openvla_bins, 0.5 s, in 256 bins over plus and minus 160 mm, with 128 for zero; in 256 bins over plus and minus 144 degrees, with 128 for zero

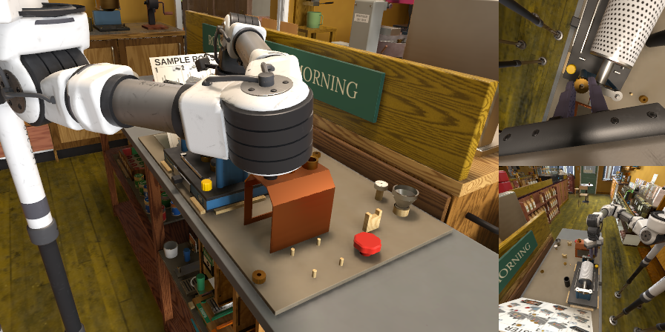R -64 -64 813, -21 82 53, 45 -40 80, 22. Base. Camera 494, 2 -89 -46

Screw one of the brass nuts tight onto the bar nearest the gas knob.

128 128 128 128 131 129 83 128 128 128
